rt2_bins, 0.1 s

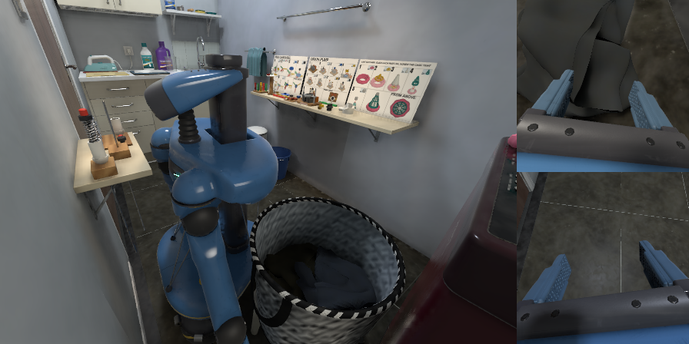R 11 -720 491, 1 -75 -67, -94 -24 26, 94. L 92 858 74, 3 66 -75, 94 -28 -21, 76. Base. Camera 195 747 1135, -45 -74 -49, -86 51 2

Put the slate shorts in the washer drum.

0 128 128 128 128 128 128 0 128 128 122 126 119 137 41 128 128 128
